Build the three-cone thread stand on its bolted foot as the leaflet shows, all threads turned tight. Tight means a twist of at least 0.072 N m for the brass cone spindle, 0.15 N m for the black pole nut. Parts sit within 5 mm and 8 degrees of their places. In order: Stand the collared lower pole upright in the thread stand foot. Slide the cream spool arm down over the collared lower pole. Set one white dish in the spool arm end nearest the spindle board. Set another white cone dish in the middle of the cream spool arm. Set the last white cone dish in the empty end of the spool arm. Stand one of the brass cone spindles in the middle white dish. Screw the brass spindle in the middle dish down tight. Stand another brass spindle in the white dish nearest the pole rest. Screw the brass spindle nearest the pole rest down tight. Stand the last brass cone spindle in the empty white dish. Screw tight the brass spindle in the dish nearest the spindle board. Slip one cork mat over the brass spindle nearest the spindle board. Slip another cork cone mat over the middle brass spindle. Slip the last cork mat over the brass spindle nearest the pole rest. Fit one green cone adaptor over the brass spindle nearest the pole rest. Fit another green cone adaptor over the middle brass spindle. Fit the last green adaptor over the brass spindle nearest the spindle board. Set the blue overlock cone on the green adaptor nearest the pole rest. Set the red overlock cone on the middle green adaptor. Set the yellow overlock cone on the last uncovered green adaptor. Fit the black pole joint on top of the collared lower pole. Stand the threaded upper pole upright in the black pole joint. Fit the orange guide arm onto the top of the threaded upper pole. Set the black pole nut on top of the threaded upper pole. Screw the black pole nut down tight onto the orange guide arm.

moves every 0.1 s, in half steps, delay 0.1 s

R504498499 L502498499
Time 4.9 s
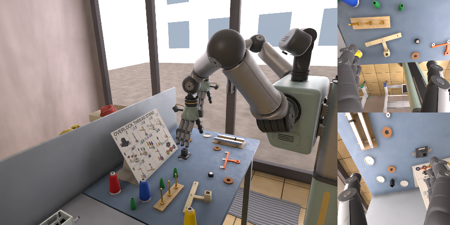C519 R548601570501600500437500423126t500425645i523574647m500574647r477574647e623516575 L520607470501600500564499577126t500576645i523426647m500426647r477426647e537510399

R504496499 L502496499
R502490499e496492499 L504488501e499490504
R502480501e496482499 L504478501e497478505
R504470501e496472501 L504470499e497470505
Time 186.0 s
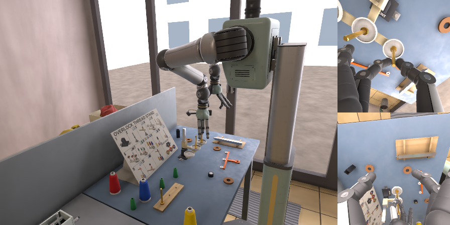C519 R569614599501600499585499448069t500456645i523603629m500543647r477600632e622513639 L543638553498600500503500600006t500513645i523421645m500489647r477414642e495526515

L501498497503416501500t500503500i500499499m500498499
L501500497503398501500t500506500i500491495m500494499r500493496
L500500496503394501500t500505500i500486492m500494500r500494496
L500500496503394501500t500503500i500484490m500496500r500490492
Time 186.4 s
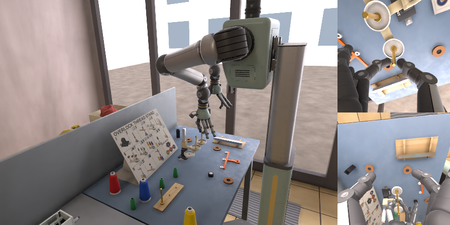C519 R569614599501600499585499448069t500456645i523603629m500543647r477600632e622513639 L543638553498600500444499583012t500516645i523417642m500486646r477412640e494532512

L501498497503394501500i500486490r500492494e500510496
L501498497503394501500i500490493r500492494
L502498499503394501500i500493495r500493494e501498502
L501500497502396499500r500495496e500500500
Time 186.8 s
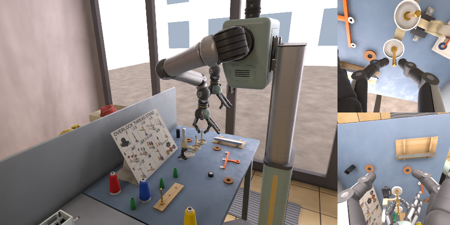C519 R569614599501600499585499448069t500456645i523603629m500543647r477600632e622513639 L543638553498600500402498518017t500518645i523400631m500483646r477401633e494537510

L499498498504396500500i500499499r500497497e499494503
L501500497504394500500r500496496e499502498
L501498497503394501500e501498502
L501498497502394499500i500498498e501498502
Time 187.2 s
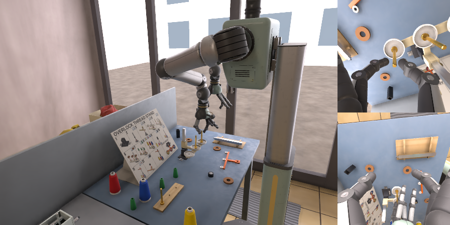C519 R569614599501600499585499448069t500456645i523603629m500543647r477600632e622513639 L543638553498600500418498443017t500518645i523399631m500483646r477400632e494536510

L501498497503394501500e501498502
L501498497503394501500e500500500
L501498497503394501500e500500500
L501500497504394500500e500510496
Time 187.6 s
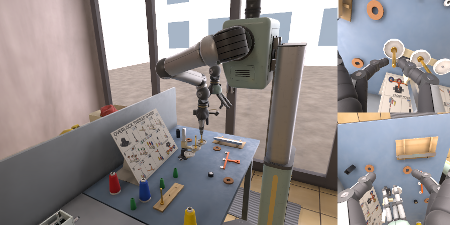C519 R569614599501600499585499448069t500456645i523603629m500543647r477600632e622513639 L543638553498600500483499401017t500518645i523399631m500483646r477400632e494536510

L500500496503402501500
L500498496502438499500
hold
hold
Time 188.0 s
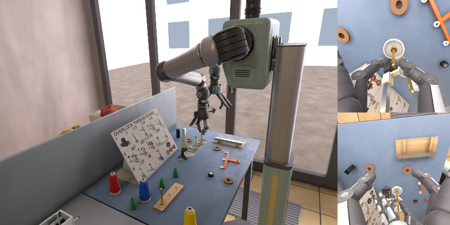C519 R569614599501600499585499448069t500456645i523603629m500543647r477600632e622513639 L543638553498600500540501408017t500518645i523399631m500483646r477400632e493539508

hold
L499500498501500502500t500497500i500498498m500503500r500497497
Lt500495500m500504500
hold
Lt500495500m500504500r500497497
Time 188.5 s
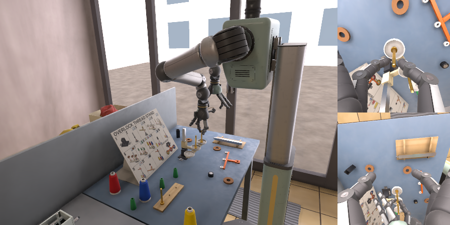C519 R569614599501600499585499448069t500456645i523603629m500543647r477600632e622513639 L543638553498600500540501408013t500516645i523400631m500485646r477401632e493539508

Lt500495500m500504500
Lt500495500m500504500
Lt500501500m500504500
L501498497498506501500t500497499m500504499
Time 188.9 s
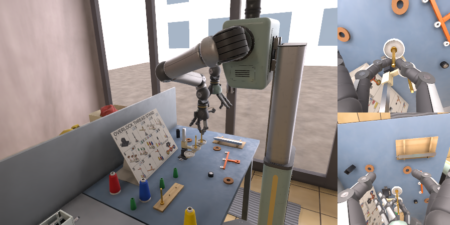C519 R569614599501600499585499448069t500456645i523603629m500543647r477600632e622513639 L543638553498600500540501408005t500512645i523400632m500489647r477401633e493539508

L502498499498542501500t500492496i500500499m500511495r500499499
L502498499498580501500t500487494i500503503m500517491r500502502e502472515
L502498499497598499500t500487494i500506505m500517491r500505504
L502498499497600499500t500487494i500506505m500517492r500506504
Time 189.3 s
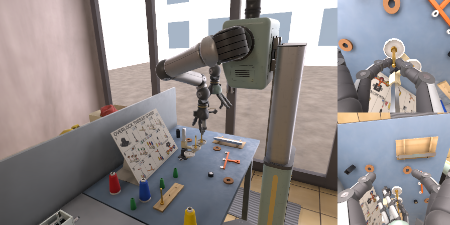C519 R569614599501600499585499448069t500456645i523603629m500543647r477600632e622513639 L543638553497600500510500400003t500511645i523402634m500491646r477403634e494536510

L503498498497600499500i500506504r500506504e503464517
L503498498497600499500i500505503r500505504
L503496498498600501500i500504503r500507504
L503496498498600501500i500506504e504490507
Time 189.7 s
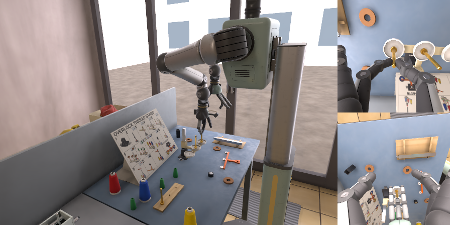C519 R569614599501600499585499448069t500456645i523603629m500543647r477600632e622513639 L543638553497600500439498421002t500511645i523410639m500491646r477409639e495529514

L503498498497600499500
L503498498497600499500i500501501r500504502e500500500
L502496499497600499500i500500499r500505502e497508495
L502498496497594499500e498504497
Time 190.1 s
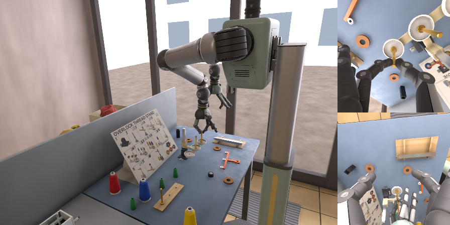C519 R569614599501600499585499448069t500456645i523603629m500543647r477600632e622513639 L543638553497600500401497484002t500511645i523414642m500491646r477416642e495527515

L502498499498560501500i500501500r500504502
Li500505502r500503501
Li500506503
hold
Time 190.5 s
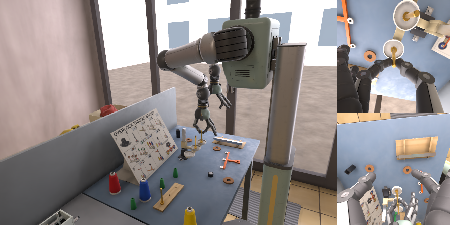C519 R569614599501600499585499448069t500456645i523603629m500543647r477600632e622513639 L543638553497600500404497529002t500511645i523415642m500491646r477421645e495527515

Lt500490496m500512495
L502496496500500500500t500497499i500499500m500504499r500499500
Lt500501500i500497499m500499500
L502498499
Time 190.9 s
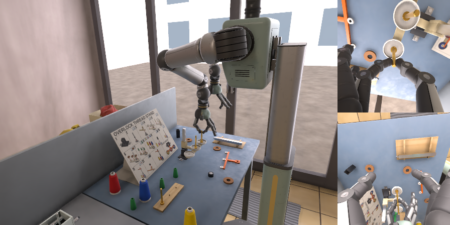C519 R569614599501600499585499448069t500456645i523603629m500543647r477600632e622513639 L543638553497600500404497529004t500512645i523419644m500491646r477422645e495527515

L502498499500494500500t500501499i500499499
L501498497502470499500m500499499
L501498497503444501500t500502500m500497500
L501500497503432501500t500506500i500493496m500494500r500492496
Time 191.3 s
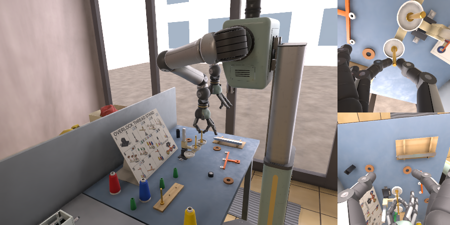C519 R569614599501600499585499448069t500456645i523603629m500543647r477600632e622513639 L543638553497600500401498514007t500514645i523418643m500489646r477422645e495528514

L500504496503436501500t500507500i500488492m500494501r500486492
L498528497500460500500t500505500i500487491r500482489
L500552496500486500500t500502500i500489492r500485490
L500558496i500493495r500489492
